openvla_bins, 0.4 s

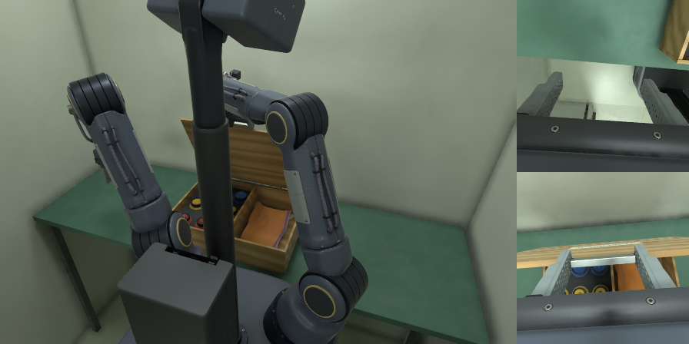R -59 -151 1053, 23 26 94, 94 18 -28, 70. L -453 33 1107, 0 84 54, 94 18 -28, 90. Base. Camera 846, 0 -84 -54

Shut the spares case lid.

116 164 109 113 125 132 148 128 128 128 128 128 128 208 128 128 128
